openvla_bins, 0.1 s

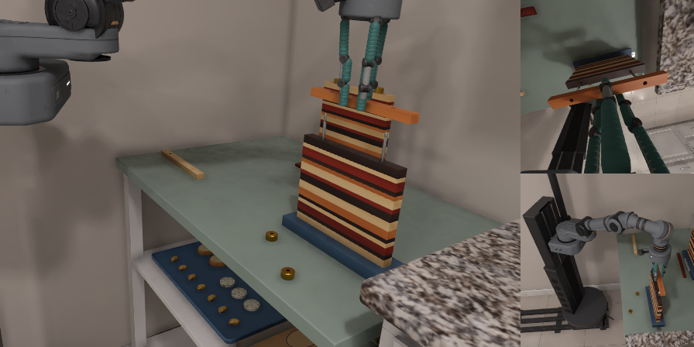R 172 -130 817, -6 94 34, 90 20 -38, 32. Base. Camera 442, 5 -94 -34

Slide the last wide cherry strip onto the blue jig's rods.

128 128 128 128 128 128 49 128 128 128
